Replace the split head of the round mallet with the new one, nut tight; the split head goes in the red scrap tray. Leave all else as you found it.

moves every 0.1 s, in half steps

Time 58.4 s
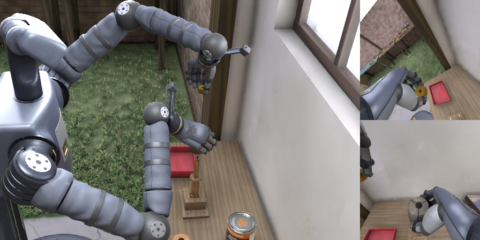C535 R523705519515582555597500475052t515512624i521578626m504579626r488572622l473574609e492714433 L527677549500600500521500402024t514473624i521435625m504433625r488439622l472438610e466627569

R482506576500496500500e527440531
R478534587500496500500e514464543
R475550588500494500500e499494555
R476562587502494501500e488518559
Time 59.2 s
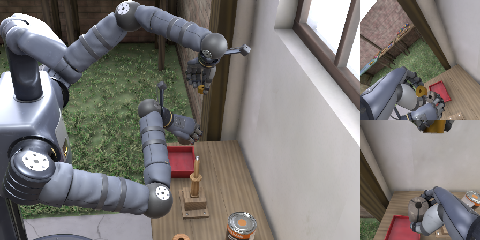C535 R514727555509582556599500483052t515512624i521578626m504579626r488572622l473574609e492709454 L527677549500600500521500402024t514473624i521435625m504433625r488439622l472438610e466627568

R483584565501494498500e499474542
R484588557e486502540
R487588547502496501500e474530538
R489580535502496501500e471542526
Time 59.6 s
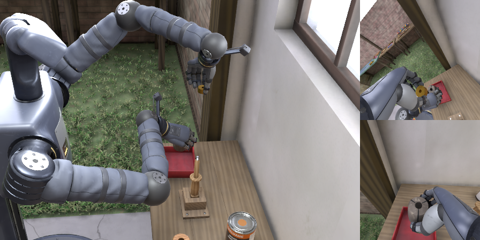C535 R511746568508582557599500487052t515512624i521578626m504579626r488572622l473574609e489709463 L527677549500600500521500402024t514473624i521435625m504433625r488439622l472438610e466627569

R494562517e478536513
R496538507500498500500
hold
hold
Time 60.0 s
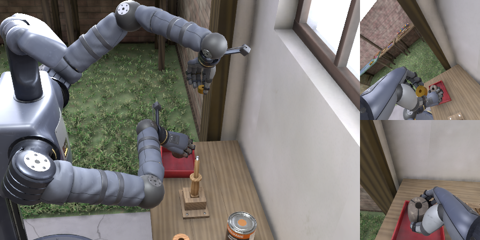C535 R510755571507582557599500488052t515512624i521578626m504579626r488572622l473574609e486714465 L527677549500600500521500402024t514473624i521435625m504433625r488439622l472438610e466627568

R498498499
hold
R500508500
R499524502
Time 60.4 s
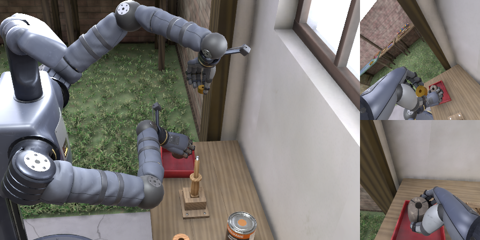C535 R510757571507582557599500488052t515512624i521578626m504579626r488572622l473574609e486715465 L527677549500600500521500402024t514473624i521435625m504433625r488439622l472438610e466627568

R498536504
R499538502
R500530500
R498520499 Lt502488497m500506498
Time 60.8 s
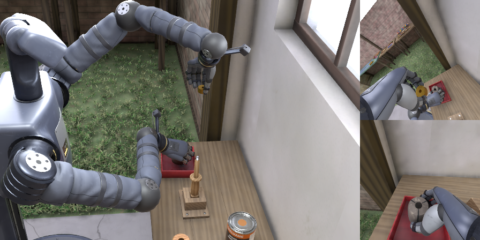C535 R510765571507582557599500488052t515512624i521578626m504579626r488572622l473574609e483718466 L527677549500600500521500402024t515473624i521435625m504433625r488439622l472438610e466627568

R498514499
R500512500
R500508500i498489498m501493498
hold
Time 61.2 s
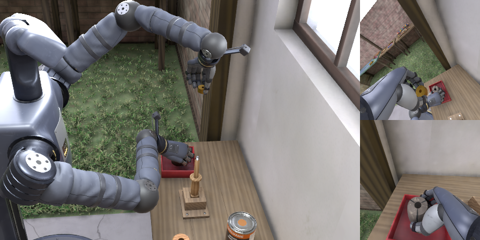C535 R510766571507582557599500489052t516511625i521578625m504578625r488572622l473574609e482720466 L527677549500600500521500402024t515473624i521435626m504434625r488439622l472438610e466627568

L500500500
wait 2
R501502498t500510500i500495500m500497500
R500500500t499500500i501500500m500500501
Rt500499500i500502500m500502500r500502500l500502500
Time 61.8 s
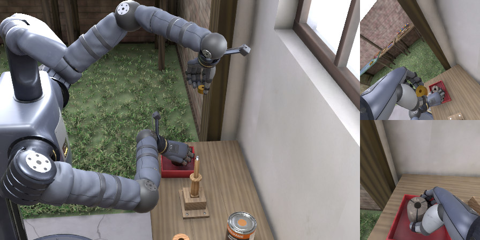C535 R510766571507582557599500488054t516510625i521579625m504579626r488572622l473574609e482720466 L527677549500600500521500402024t515473624i521435626m504434625r488439622l472438610e466627569

R499498497t500498500i500503500m500503500r500503500l500503500
R499490493t500497500i499504500m500504500r500505500l500505500e509490496
R498480490t500493500i500508500m500508500r500512500l500511500
R497474487t499493500i500510500m500509500r500517500l500516499
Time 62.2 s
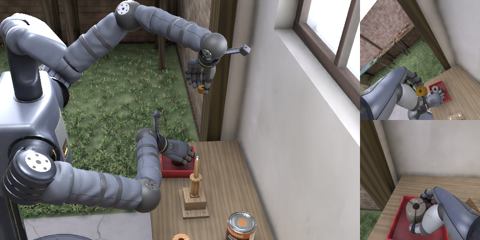C535 R510763570507582557599500488065t516505625i521585625m504585625r488581622l472583610e484718465 L527677549500600500521500402024t515473624i521435626m504434625r488439622l472438610e466627569

R498468486
R498454477t499498500m500504500
R496440469l500501500e524476470 Lt500488497i499507498m501505498
R500426460t500501500l500501500e529468465
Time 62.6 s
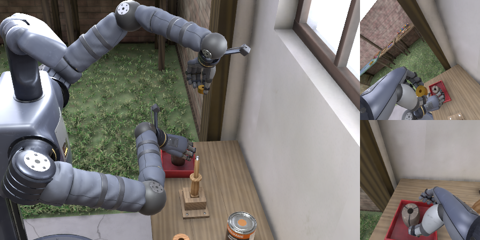C535 R509752564507582557599500488074t515502625i521591625m504591625r488591622l472593608e488715460 L527677549500600500521500402024t515473624i521435625m504434625r488439622l472438610e466627569

R501416453500502500500e528466463
R506410449e527464460
R511408447499502502500e528458458
R516410443497502501500e525458455
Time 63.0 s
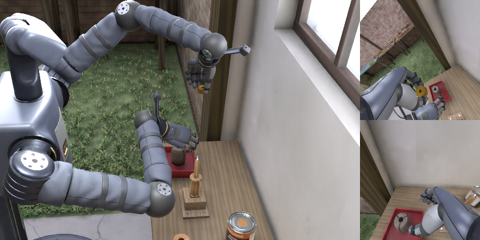C535 R511733553508582557599500486073t515502625i521591625m504591625r488592622l472593608e494707451 L527677549500600500521500402024t515473624i521435625m505433625r488439622l472438610e466627569

R520412438498502499500e522458453
R524416436500502500500e519458449
R525418434499504502500e516462446
R526422430e512460446
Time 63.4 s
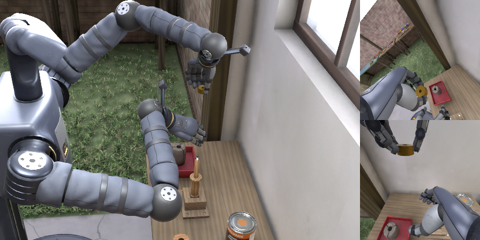C535 R516714538509582556599500484073t515502625i521591625m504591625r488592622l472593608e498698440 L527677549500600500521500402024t515473624i521435625m505433625r488439622l472438610e466627569

R528426427498504499500e509462437
R528430422498504499500e505464437
R527436417e500468430
R525442412499504502500e494472428
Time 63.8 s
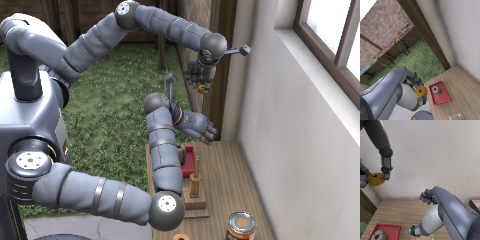C535 R522700521510583555598500482073t515502625i521591625m504591625r488592622l472593608e499690426 L527677549500600500521500402024t515473624i521435625m505433625r488439622l472438610e466627569

R525450407e488478422
R520462403498504499500e481484414
R516474398498504499500
R511490395497504501500
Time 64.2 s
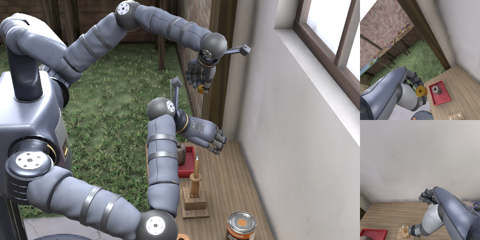C535 R526692499512583554598500478073t515502625i521591625m504591625r488592622l472593608e495687407 L527677549500600500521500402024t515473624i521435625m505433625r488439622l472438610e466627569

R504506394
R496524397500504500500
R489540402500504500500e432516405
R483554410497504501500e426514408
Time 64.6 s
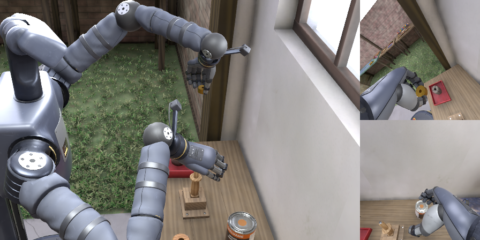C535 R525699477513584553597500476073t515502625i521591625m504591625r488592622l472593608e482690386 L527677549500600500521500402024t515473624i521435625m505433625r488439622l472438610e466627569

R477564417497504501500
R474574428
R470580435500504500500
R468586443
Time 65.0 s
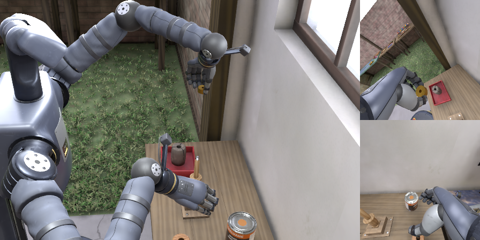C535 R519716461515584552596500473073t515502625i521591625m504591625r488592622l472593608e464693370 L527677549500600500521500402024t515473624i521435625m505433625r488439622l472438610e466627569

R468590452499504502500
R468594461
R469598468498502499500
R472598479498502499500
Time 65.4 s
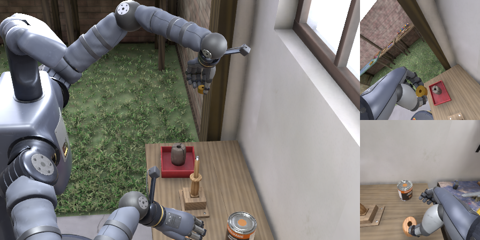C535 R512737453516585551596500472073t515502625i521591625m504591625r488592622l472593608e449693362 L527677549500600500521500402024t515473624i521435625m505433625r488439622l472438610e466627569

R478592491
R488572501499502502500e498522504
R496550507e509520509
R501524507
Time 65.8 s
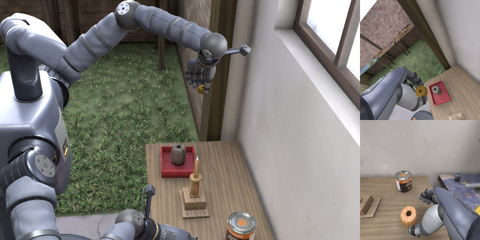C535 R510751453515585551596500471073t515502625i521591625m504591625r488592622l472593608e447698362 L527677549500600500521500402024t515473624i521435625m505433625r488439622l472438610e466627569

hold
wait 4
R500498500
hold
hold
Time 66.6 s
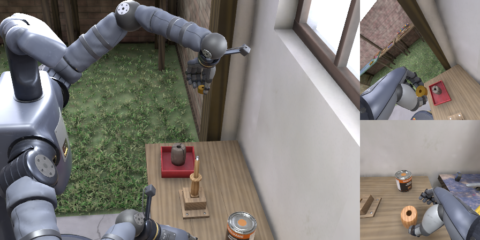C535 R510751454515585551596500471073t515502625i521591625m504591625r488592622l472593608e448698363 L527677549500600500521500402024t515473624i521435625m505433625r488439622l472438610e466627569

hold
R502514505t500497500i500503500m500504500r500503500l500502499
R504530513
R504540518r500503500
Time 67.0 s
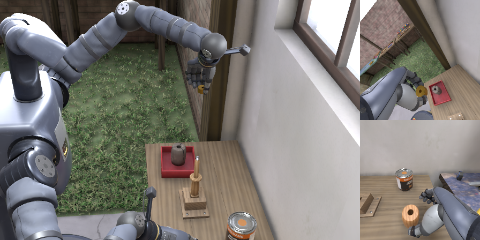C535 R511755455515585551596500471079t515500625i521594625m504594625r487594622l473593608e449701364 L527677549500600500521500402024t515473624i521435625m505433625r488439622l472438610e466627569

R504540518
R505536516
R504530513
R504526511
